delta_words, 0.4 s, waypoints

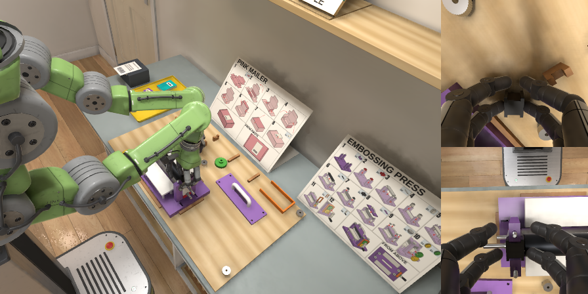R -60 751 526, -17 98 -12, -63 -1 78, 41, tips 18 -29 146, 18 28 147, -18 24 145, -18 -24 144. L -41 862 761, 0 100 0, 100 0 5, 8, tips 19 13 144, 18 -11 143, -18 -19 146, -18 18 146. Base. Camera 895, 7 74 67, 100 -9 0

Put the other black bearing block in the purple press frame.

R up 1 tipaway 0 open 1t500501500i500500500m500505502r500495502 L right 0 tipaway 0 open 12t500505502i500493503m500502501r500499501 B500500500
